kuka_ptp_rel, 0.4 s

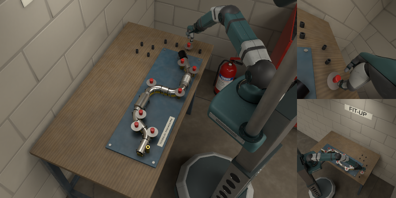R joints 28 78 60 4 0, 699 -321 945, 0 0 -100, 88 -47 0, 18, tips 15 24 125, 15 70 125, 7 44 74. Torso joints 880. Base. Camera -205 808 2162, 46 -39 -80, -65 -76 0

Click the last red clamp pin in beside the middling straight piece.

PTP_REL {A1 0.01, A2 0.71, A3 -0.83, A4 0.14, A5 -0.01}
